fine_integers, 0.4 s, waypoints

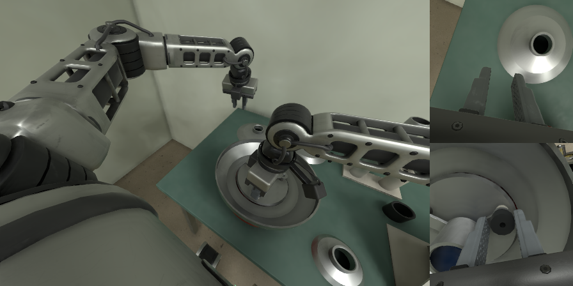R 323 54 136, -1 0 -100, -99 15 1, 31. L 586 262 189, 34 6 -94, 17 -98 0, 27. Base. Head 35 45. Camera 107 47 490, 58 41 -71, 57 -82 0
32254,5401,13604,20481,-23777,-70,3147,58558,26174,18947,-30551,-2689,-5359,2699,0,0,0,6118,7856

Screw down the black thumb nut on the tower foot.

32257,5408,13604,20566,-23702,-69,223,58544,26166,18957,-30551,-2689,-5358,2699,1,-1,0,6113,7856
